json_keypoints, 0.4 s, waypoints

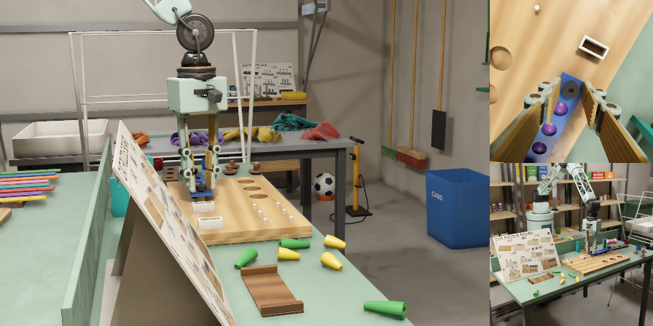R 929 -83 82, 0 0 -100, -95 -31 0, 39. Base. Camera 782 -1412 396, 18 96 -20, 98 -19 -2
{"arm": {"points": [929.7, -82.9, 201.9, 957.3, -74.2, 81.8, 901.5, -92.3, 82.0]}, "base": [0.0, 0.0, 0.000]}

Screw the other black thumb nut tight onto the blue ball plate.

{"arm": {"points": [929.6, -82.8, 201.5, 949.2, -61.6, 81.4, 909.7, -105.0, 81.6]}}
